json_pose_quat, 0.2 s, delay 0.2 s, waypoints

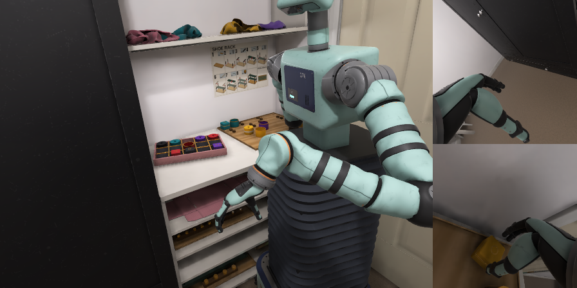R -261 -570 69, 1 0 -100, -98 20 -1, 58, tips 12 4 105, 18 74 105, 3 74 105. L 416 310 163, 0 0 -100, -100 0 0, 81, tips 13 10 103, 18 -89 104, 3 -90 105. Base. Camera 554 799 590, -18 -90 -40, -97 24 -9
{"right": {"position": [-0.261, -0.570, 0.069], "rotation": [0.003, -0.633, 0.774, -0.002], "gripper": 0.058, "thumb": [0.012, 0.004, 0.105], "index": [0.018, 0.074, 0.105], "middle": [0.003, 0.074, 0.105]}, "left": {"position": [0.416, 0.310, 0.163], "rotation": [0.001, 0.707, -0.707, 0.000], "gripper": 0.081, "thumb": [0.013, 0.010, 0.103], "index": [0.018, -0.089, 0.104], "middle": [0.003, -0.090, 0.105]}, "base": [0.000, 0.000, 0.000]}

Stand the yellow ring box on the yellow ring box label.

{"right": {"position": [-0.263, -0.572, 0.049], "rotation": [0.003, -0.629, 0.777, 0.004], "gripper": 0.059, "thumb": [0.012, 0.003, 0.105], "index": [0.018, 0.075, 0.105], "middle": [0.003, 0.075, 0.105]}, "left": {"position": [0.417, 0.309, 0.163]}}
